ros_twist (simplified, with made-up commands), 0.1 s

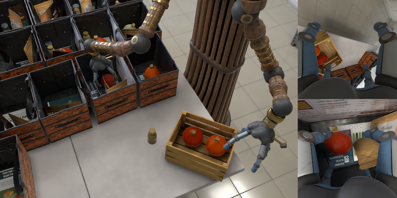R 511 -402 123, -15 23 -96, 92 38 -5, 138, tips 0 -79 179, 79 0 179, 0 79 179, -79 0 179. L 402 640 415, 54 -3 -84, 50 82 29, 195, tips 0 110 179, 110 0 179, 0 -110 179, -110 0 179. Camera 1239 923 1793, -39 -47 -79, -77 64 1

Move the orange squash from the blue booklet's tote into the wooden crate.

right_twist: {linear: {x: -0.027, y: -0.017, z: -0.127}, angular: {x: 0.17, y: -0.05, z: -0.06}}
right_gripper: {position: 0.134}
right_thumb: {thumb_x: 0.000, thumb_y: 0.028, thumb_z: 0.000}
right_index: {index_x: -0.034, index_y: 0.000, index_z: 0.000}
right_middle: {middle_x: 0.000, middle_y: -0.034, middle_z: 0.000}
right_ring: {ring_x: 0.034, ring_y: 0.000, ring_z: 0.000}
left_twist: {linear: {x: 0.000, y: 0.000, z: 0.000}, angular: {x: 0.00, y: 0.00, z: 0.00}}
left_gripper: {position: 0.195}
left_thumb: {thumb_x: 0.000, thumb_y: 0.000, thumb_z: 0.000}
left_index: {index_x: 0.000, index_y: 0.000, index_z: 0.000}
left_middle: {middle_x: 0.000, middle_y: 0.000, middle_z: 0.000}
left_ring: {ring_x: 0.000, ring_y: 0.000, ring_z: 0.000}
